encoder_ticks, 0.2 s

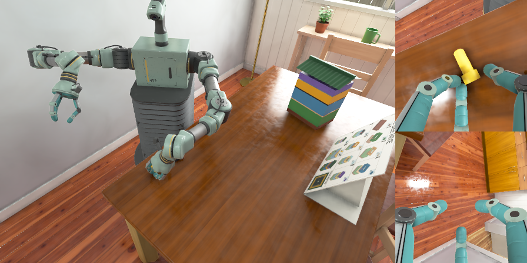R joints 108 70 -85 135 -149 100 -83, 504 -326 202, 76 -7 -64, 28 -87 41, 50, tips 0 -33 146, 28 17 146, -28 17 146. L joints 84 18 -80 57 -106 105 159, 592 56 19, -19 -42 -89, -90 44 -2, 27, tips 0 47 147, 7 -5 147, -8 -4 147. Torso joints 181. Base. Camera 1182 260 807, -74 -4 -68, -8 100 3
3271,2840,1078,3580,354,3191,1098,50,0,-33,146,28,17,146,-28,17,146,3006,2258,1141,2697,844,3246,3852,27,0,47,147,7,-5,147,-8,-4,147,181,0,0,2048

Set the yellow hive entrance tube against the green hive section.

3271,2840,1078,3580,354,3191,1098,50,0,-33,147,29,17,147,-29,17,147,3003,2258,1142,2700,843,3242,3856,26,0,47,147,7,-4,146,-7,-4,146,181,0,0,2048
